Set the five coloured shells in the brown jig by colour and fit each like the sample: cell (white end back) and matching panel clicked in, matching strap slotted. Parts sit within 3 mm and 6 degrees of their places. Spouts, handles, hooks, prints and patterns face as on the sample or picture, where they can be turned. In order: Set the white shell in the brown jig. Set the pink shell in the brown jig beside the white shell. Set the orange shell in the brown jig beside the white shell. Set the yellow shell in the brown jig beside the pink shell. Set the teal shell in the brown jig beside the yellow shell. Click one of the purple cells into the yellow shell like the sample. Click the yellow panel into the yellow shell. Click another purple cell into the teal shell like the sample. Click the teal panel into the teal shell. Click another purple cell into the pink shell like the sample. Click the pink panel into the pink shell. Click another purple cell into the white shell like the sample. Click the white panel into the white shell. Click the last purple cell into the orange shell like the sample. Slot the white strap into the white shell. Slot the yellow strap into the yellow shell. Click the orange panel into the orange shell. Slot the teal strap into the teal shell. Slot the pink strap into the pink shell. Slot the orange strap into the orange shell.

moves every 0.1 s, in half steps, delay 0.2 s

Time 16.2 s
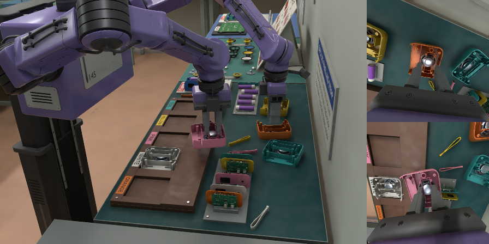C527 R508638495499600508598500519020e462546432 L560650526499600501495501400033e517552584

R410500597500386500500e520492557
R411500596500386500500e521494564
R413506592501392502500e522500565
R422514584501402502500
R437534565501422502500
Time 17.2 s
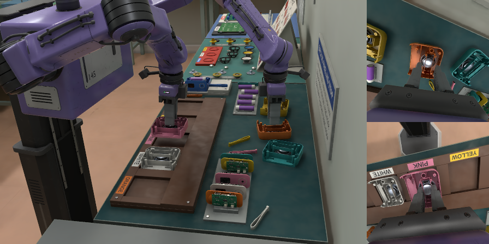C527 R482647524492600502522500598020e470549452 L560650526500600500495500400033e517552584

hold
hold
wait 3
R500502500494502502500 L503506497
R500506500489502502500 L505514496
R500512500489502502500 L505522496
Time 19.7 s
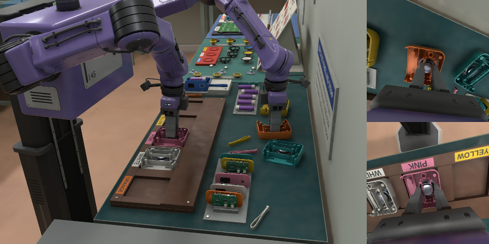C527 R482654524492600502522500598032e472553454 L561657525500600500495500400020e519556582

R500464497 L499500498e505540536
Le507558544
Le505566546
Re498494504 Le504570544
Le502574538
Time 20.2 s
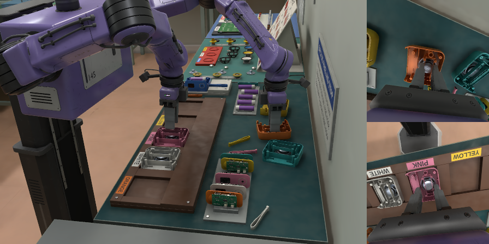C527 R482647523492600502522500598032e470550451 L560657525500600500495500400020e519563587

Le499574535
Re500498503 Le495576531
Le493576525
Le492576518
Le489572515
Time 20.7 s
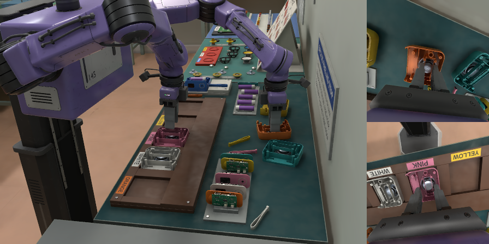C527 R482647523492600502522500598032e470549452 L560657525499600500495500400020e519578594

R510496484500504500500 L501490502e488562513
R535482443499510498500 L501462502e492528512
R560474398500518497500 L495430497500494500500e498494510
R579476362499524496500 L478400484500480500500e504460507
R587486345499526496500 L453396467500458500500e507450499
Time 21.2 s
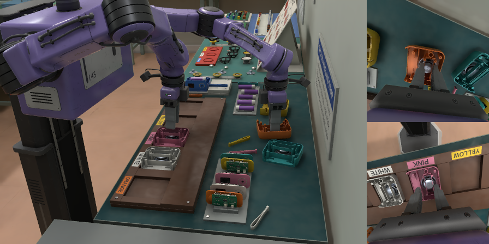C527 R485646519492600502525500597032e468547447 L561654526500600500495500400020e517587597

R594494339497526497500 L422420446500430500500e508454491
R595498338497526497500 L397454430501406502500e509462479
R596500339497528497500 L381480421501392502500
R595502338496528495500 L376494415501386502500
R595500338496528495500 L374498416501386502500e512464444
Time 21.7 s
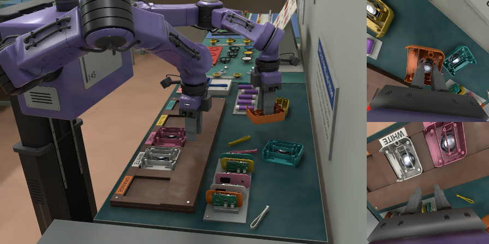C527 R502643490495600503541500591032e461547428 L549639517500600500532499405020e519579595

R592500338496528495500 L373500415498384501500e510462436
R593500342496526495500 L374500416498384501500e508462427
R587502350496526495500 L374500416498384501500e505460414
R579500365496522495500 L375500418498384501500e501458409
R566498384497520497500 L375498418500384500500e494454399
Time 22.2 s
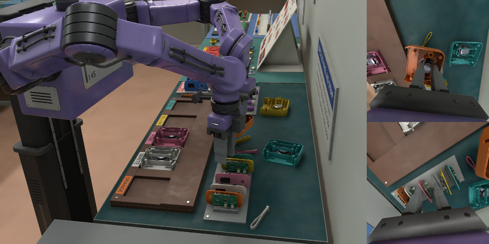C527 R521643458498600502557500582032e457551420 L525638501500600500589500455020e521571582

R555498407497516497500 L375500418500384500500e486450393
R540500433497512497500 L375500418498384501500e477450385
R524500461 L374500416498384501500e467450383
L375498418498384501500e457448384
L374498416498384501500e445452378
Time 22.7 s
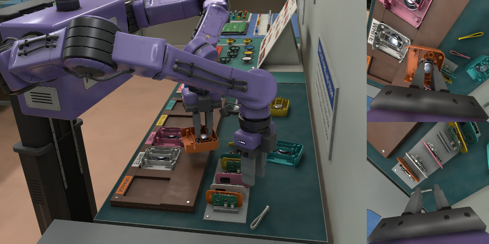C527 R532643438500600500567500574032e458555419 L500638484501600500595499531020e518562561

L378500418498386501500e435454382
L384508421498392501500e430464389
L398520432498404501500e437488403
L423540448498428501500e452512423
L449554465497452500500e468526445
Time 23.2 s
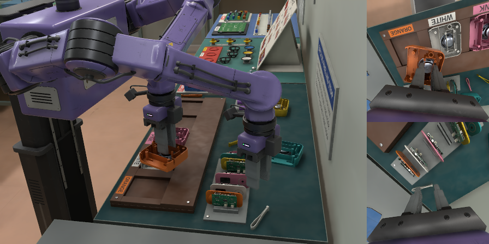C527 R533643437500600500567500574032e458555419 L477639468500600501548499588020e506553538

L474558483497474500500
R501500502 L488548492
hold
hold
L500502500500500500500
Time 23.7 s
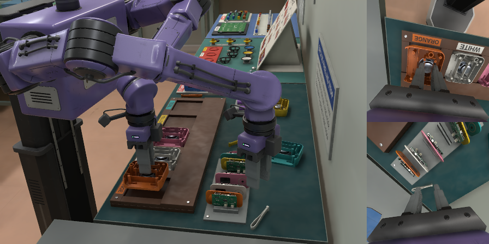C527 R533643437500600500567500574032e458555419 L468648463500600500522500598020e502558531

hold
hold
L500500500
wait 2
R483496493500510500500 L500504500493500501500
R464492483500518500500 L499510498489500502500
R445492473500528500500 L499514498489500502500
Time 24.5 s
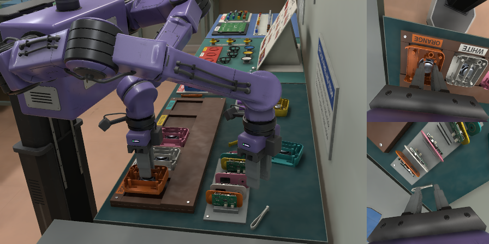C527 R533643437500600500568500574032e458555419 L468649463500600499522501598020e502558531

R436494469500534500500 L499514498
R438498469500532500500 L503512503
R448500474500528500500 L510508505
R466500485501518502500 L510506505506500498500
L507506502511500498500
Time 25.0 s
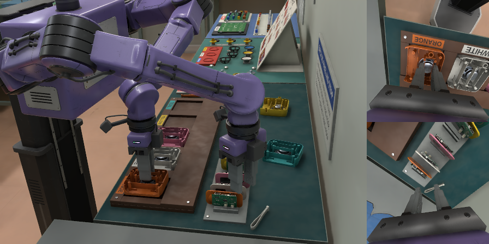C527 R522642431501600500581499559032e449551411 L468652463499600494522506597020e503559532

L501510502513500497500
L497514500e490518482
L497512500e495512491
L497508500502500499512
L498504501500500500500
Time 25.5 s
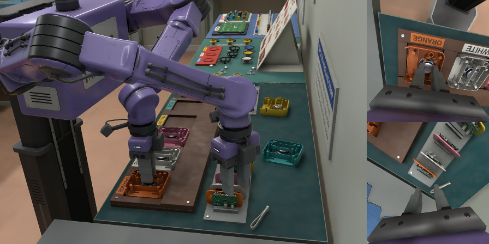C527 R520642430500600500583500555032e447551410 L468654462501600500522500598020e502561529

hold
hold
L500500500
hold
L500496500
L500474500
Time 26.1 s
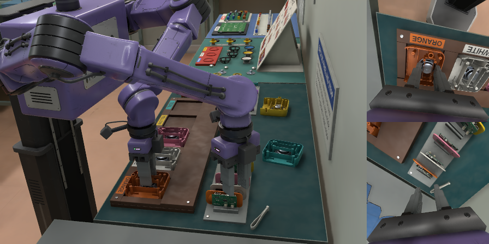C527 R520642430500600500583500555032e447551410 L468655463501600500522500598032e501561529

L507450502500504500500
L538432510500524500500e524472540
L577430521500550500500e545486564
L615448532500576500500e563512585
L643470540500592500500e567532593
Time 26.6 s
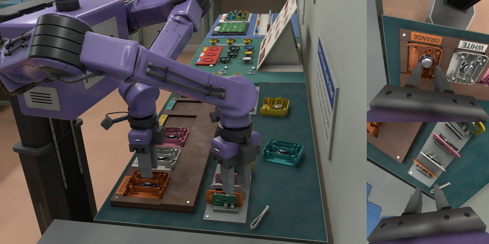C527 R520642430500600500583500555032e447551410 L472646463501600500531500595032e504557534

L656488545500602500500e563548594
L661498545502604499500e553556589
L661500545502606499500e542552582
L661500545502606499500e533554575
L663500547502606499500e525550566
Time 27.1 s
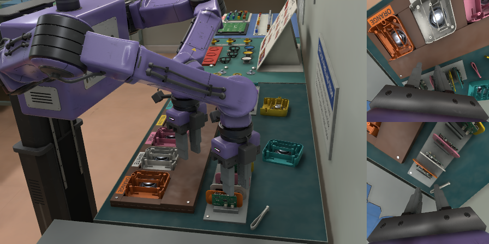C527 R520642430500600500583500555032e447551410 L501642471500600499582500557032e516565552

L663500547502606499500e519552555
L663502547502606499500e513548542
L660502547502606499500e506544532
L654502543500604500500e503542516
L647500542500598500500
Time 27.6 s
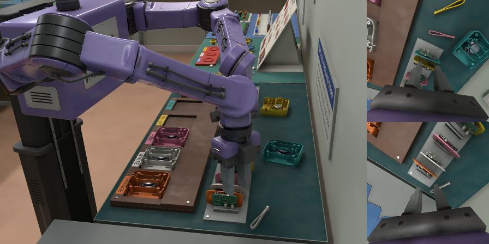C527 R520642430500600500583500555032e447551410 L533642480500600500599500489032e520575562

L631500538499588498500
L613498532499576498500
L590498525500562497500
L571498518500548497500
L545498509500532497500
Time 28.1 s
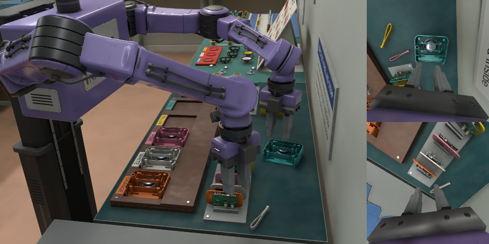C527 R520642430500600500583500555032e447551410 L559642488499600500577501436032e519581562

hold
hold
hold
L500500500
hold
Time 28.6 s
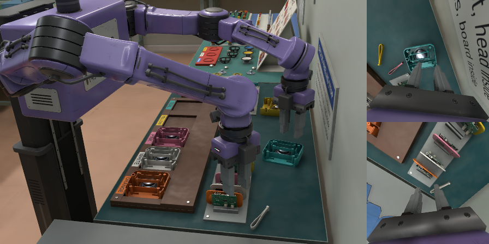C527 R520642430500600500583500555032e447551410 L564642489500600500567500426032e519581559

B500500503
B501500513
B503500529
R503500503 L501500504 B505500546
R505500506 B507500558
B508500568
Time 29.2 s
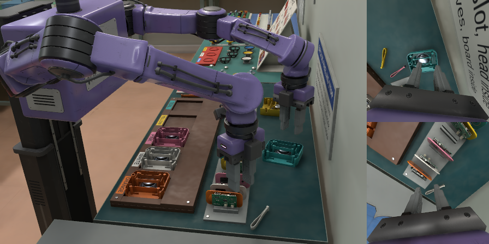C527 R527642437500600500579500561032e456551413 L567642499500600500572500431032e517581567

L501500504 B508501574
B508501578
R498498501 B508501578
B507501574
B506501567
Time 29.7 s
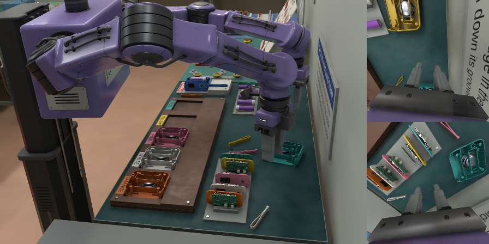C527 R550642470500600500561500579032e487551427 L573642540500600500587500451032e508581592

B505501557
L497498497 B504500545
B503500530
R499500496 L499498496
R498500494 L500498494
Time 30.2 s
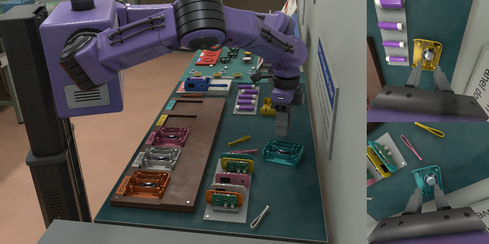C527 R561642496500600500546500589032e507551442 L571642569500600500595500468032e497581608

hold
hold
L500500500
R501500502
hold
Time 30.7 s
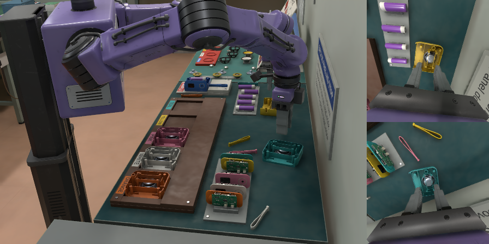C527 R561642496500600500546500589032e507551442 L571642569500600500595500468032e497581608

hold
hold
hold
hold
hold
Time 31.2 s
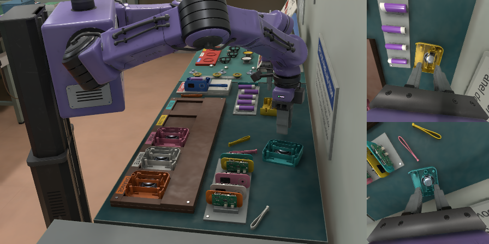C527 R561642496500600500546500589032e507551442 L571642569500600500595500468032e496581608

L510514499
L517528498
L519542497
L513550497
L506554498
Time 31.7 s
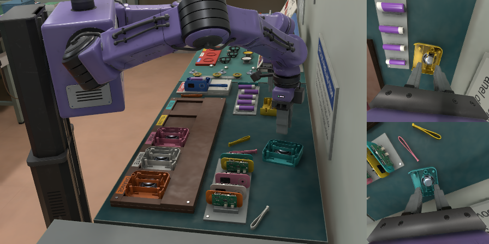C527 R561642496500600500546500589032e507551442 L572645569500600500595500468032e497582605

L500554500
L498546501
L500536500
L500522500
L500512500
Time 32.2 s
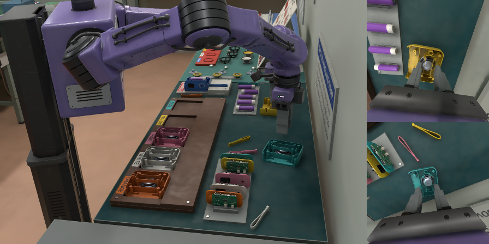C527 R561642496500600500546500589032e507551442 L573655569500600500595500468032e497587602

hold
hold
hold
L500500500500500500468
hold
hold
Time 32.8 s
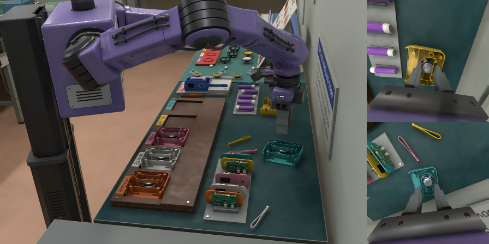C527 R561642496500600500546500589032e507551442 L573657569500600500595500468032e497587602

hold
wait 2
L500472500
L497444500500498500500e499480517
L485408498500490500500
L459392493500476500500
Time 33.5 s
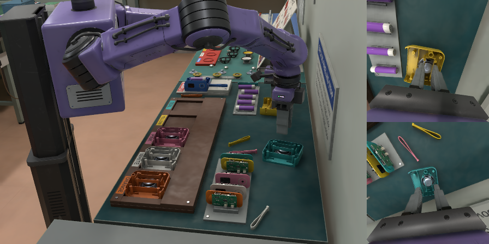C527 R561642496500600500546500589032e507551442 L573654569500600500595500469020e497586603

L416408486500452500500
L374438480498430501500e461448611
L342472473498412501500e456456607
L326490471498404504500e452456594
L321500470498402504500e453452578
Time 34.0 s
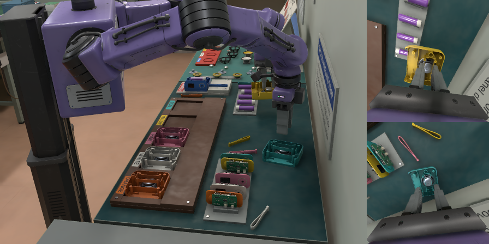C527 R561642496500600500546500589032e507551442 L558638566502600500600498500020e492576619

L321502470498402504500e457450561
L321502470498400504500e458450552
L322502469500400503500e465452539
L322502469500400503500e471452525
L325504469500402503500e478456517
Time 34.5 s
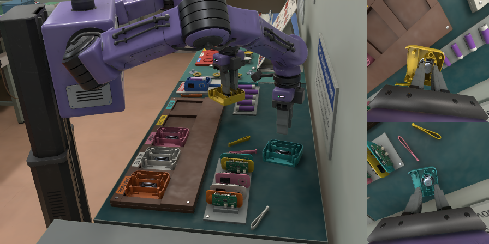C527 R561642496500600500546500589032e507551442 L524638560501600500579499561020e484566632

L336510473500408503500
L351520475498416504500
L388538484500436503500
L424554489500458503500e514508488
L461558494498478501500
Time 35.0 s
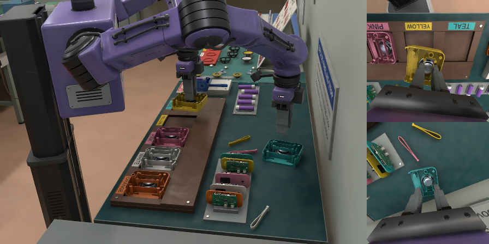C527 R561642496500600500546500589032e507551442 L493641555501600500531500595020e481559633

L482550497
L493534498
hold
hold
hold
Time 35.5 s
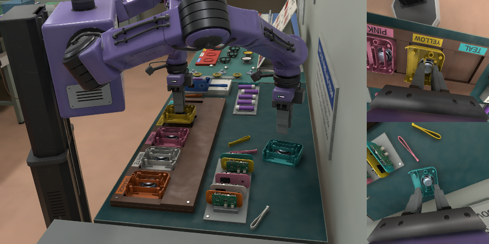C527 R561642496500600500545500589032e507551442 L488649554500600500521500598020e483563632

hold
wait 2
R503512500 L498502501494500502500
R504528499 L497508500489500502500
R504544499 L497512500
R503552500 L497516500
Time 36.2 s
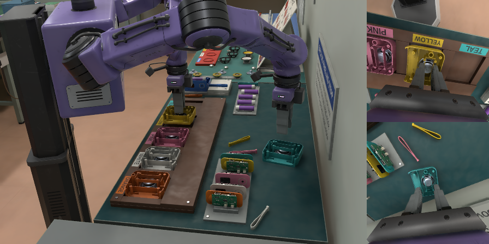C527 R561643496500600500546500589032e507552443 L488650554500600499522501598020e483563633

R501554502 L504512502
R500554500 L510508505
R500546500 L510506505507500499500
R500536500 L505506503511500498500e515498481
R500522500 L500510500513500497500
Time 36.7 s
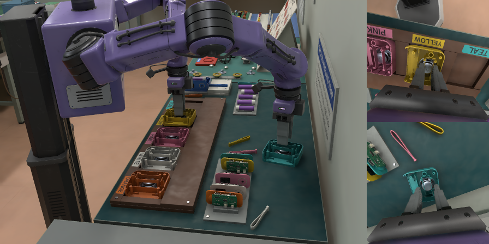C527 R562653496500600500546500589032e510558444 L489652554499600495522505598020e482565635

R500512500 L497514497
hold
L497508500
R500500500
hold
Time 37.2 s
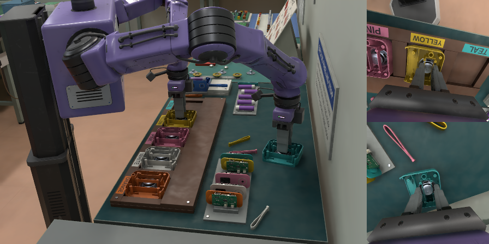C527 R562657496500600500545500589032e510559445 L489654554500600501522499598020e485566631

hold
R500500500500500500468 L500502500500500500512
hold
hold
hold
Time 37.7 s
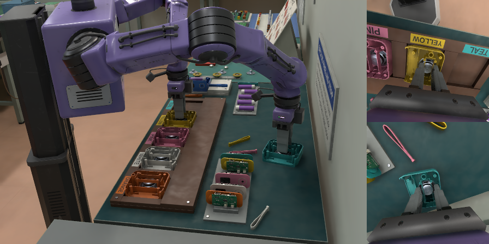C527 R562657496500600500546500589020e510559445 L489654554500600500522500598032e485566631

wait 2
R500474500 L500474500
R497446503 L504448505
R491410514 L529434530e463468537
R477392531500498500500 L559436562e442478564
R450408565500494500500 L590456594500498500500e429498577
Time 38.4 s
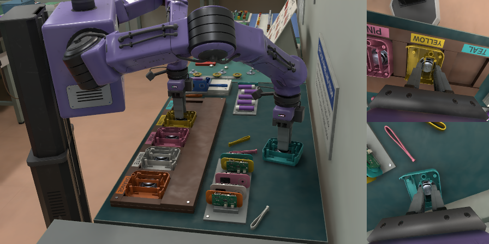C527 R562653496500600500546500589020e509556444 L489650554500600500522500598032e483562632

R425438600498492501500 L608476613e431508570
R408470625498490501500 L616490622e439518558
R400488635500488500500 L619498625500498500500e448522547
R397496637500488500500 L619500625e462520533
R395500636500488500500 L619500625500498500500e476518521
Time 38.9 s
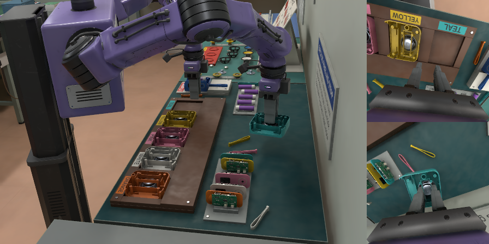C527 R550639511500600500542500591020e508547450 L507643573500600500521500598032e470563645

R394500637500488500500 L620500626e488516510
R397500637501488502500 L620500626502496499500e498516504
R395500639501488502500 L622502625e512518495
R397500637501488502500 L618502620e525520486
R395500639502488499500 L611508613502498499500
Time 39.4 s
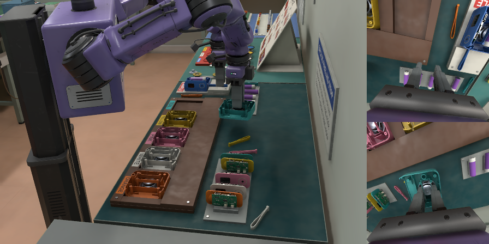C527 R530638538500600499534501594020e509546468 L530643597500600499519501598032e467567648

R397500637502488499500 L599514602
R395500636503490500500 L577530579
R397502635501490502500e465520621 L556544555
R403508626501490502500 L532550528
R414518614500490500500 L516548512
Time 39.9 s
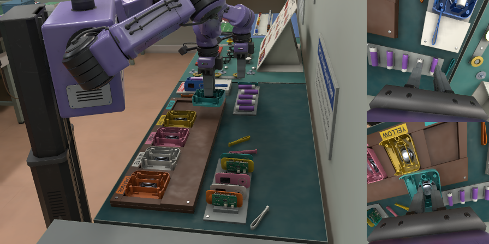C527 R510638565500600499527501596020e506549491 L550646617499600499518501598032e473571644

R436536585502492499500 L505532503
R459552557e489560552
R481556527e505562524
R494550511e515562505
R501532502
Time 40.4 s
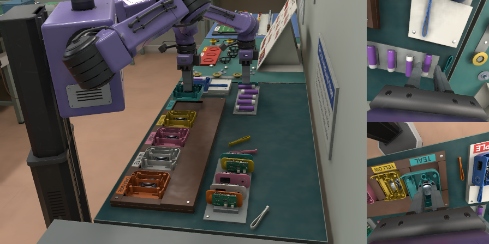C527 R495644584500600499522501598020e500557507 L552653620500600500518500598032e475574642

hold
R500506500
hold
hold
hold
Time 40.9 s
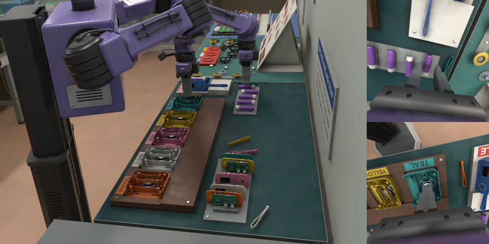C527 R495650585500600500522500598000e502562507 L553653620500600500518500598032e475574642

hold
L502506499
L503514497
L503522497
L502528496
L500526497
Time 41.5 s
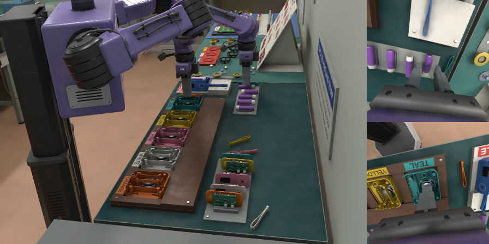C527 R495650585500600500522500598000e502562507 L553655620500600500518500598032e476574642

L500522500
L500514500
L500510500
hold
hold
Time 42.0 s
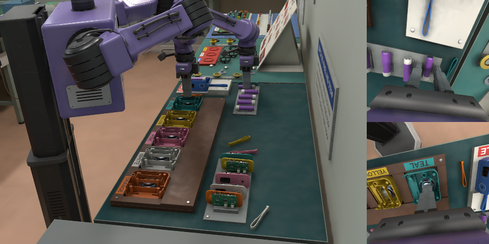C527 R495650585500600500522500598000e502562507 L553659620500600500518500598032e477576641

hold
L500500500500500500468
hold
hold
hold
